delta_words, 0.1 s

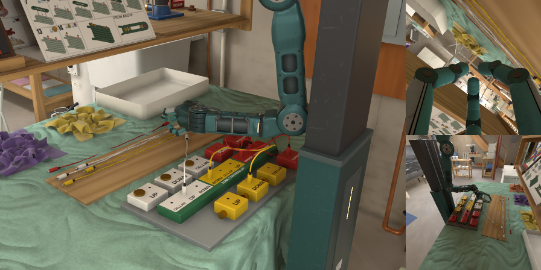R -100 605 1434, -62 46 64, -60 25 -76, 16, tips 0 -16 152, 14 8 152, -14 8 152. Base. Camera 1549, 1 42 91, 100 -2 0

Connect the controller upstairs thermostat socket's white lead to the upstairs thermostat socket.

R right 14 down 17 away 33 tipaway 4 tipright 14 close 1t500500500i500500500m500500501 B500500500
